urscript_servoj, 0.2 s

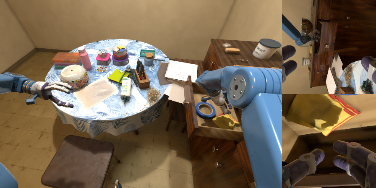R joints 111 -1 64 -50 -66 39, 633 -380 928, -10 -70 -70, 99 -14 1, 12, tips 0 -15 145, 12 14 147, -12 14 146. L joints 129 57 69 23 -97 -128, 490 388 1057, 0 -96 -28, -8 27 -96, 91, tips 0 55 146, 12 -54 147, -12 -54 147. Torso joints 750. Head 9 47. Camera 158 13 1511, 66 10 -74, 15 -99 0
servoj([1.9322, -0.0188, 1.1089, -0.8726, -1.1471, 0.6817]) # right
rq_move(232) # right
set_thumb([0.000, -0.015, 0.145]) # right
set_index([0.012, 0.014, 0.147]) # right
set_middle([-0.012, 0.014, 0.146]) # right
servoj([2.2586, 0.9870, 1.2039, 0.4011, -1.6903, -2.2326]) # left
rq_move(70) # left
set_thumb([0.000, 0.055, 0.146]) # left
set_index([0.012, -0.054, 0.147]) # left
set_middle([-0.012, -0.054, 0.147]) # left
set_torso([0.750])
set_head([0.1500, 0.8195])

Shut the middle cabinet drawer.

servoj([2.0584, -0.0576, 1.1922, -0.7391, -1.1553, 0.6354]) # right
rq_move(231) # right
set_thumb([0.000, -0.016, 0.145]) # right
set_index([0.012, 0.013, 0.147]) # right
servoj([2.2599, 0.9885, 1.2060, 0.4001, -1.6885, -2.2326]) # left
rq_move(69) # left
set_index([0.012, -0.053, 0.147]) # left
set_middle([-0.012, -0.053, 0.147]) # left
set_head([0.1480, 0.8201])
